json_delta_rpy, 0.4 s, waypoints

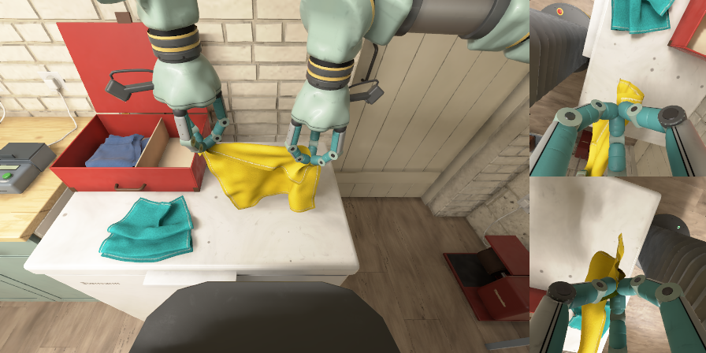R 418 -87 305, 0 0 -100, -97 24 0, 2, tips 0 -10 143, 7 3 142, -8 4 143. L 420 111 339, 0 0 -100, 65 76 0, 0, tips 0 9 143, 5 -4 143, -6 -4 142. Base. Head 0 48. Camera 105 0 602, 67 0 -75, 0 -100 0

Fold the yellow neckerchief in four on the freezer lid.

{"right": {"position": {"x": 0.0, "y": -0.3, "z": -0.1}, "rotation": {"roll": 0.1, "pitch": 0.0, "yaw": 0.0}, "grip": 0.09, "thumb": {"thumb_x": 0.0, "thumb_y": 19.0, "thumb_z": -12.0}, "index": {"index_x": -21.3, "index_y": -11.8, "index_z": -17.1}, "middle": {"middle_x": 23.8, "middle_y": -13.1, "middle_z": -19.1}}, "left": {"position": {"x": 0.0, "y": 0.3, "z": 0.1}, "rotation": {"roll": 0.1, "pitch": 0.0, "yaw": 0.0}, "grip": 0.12, "thumb": {"thumb_x": 0.0, "thumb_y": -17.7, "thumb_z": -11.6}, "index": {"index_x": -22.7, "index_y": 13.8, "index_z": -19.9}, "middle": {"middle_x": 22.5, "middle_y": 13.5, "middle_z": -18.6}}, "base": {"forward": 0.0, "left": 0.1, "turn_left": 0.0}}
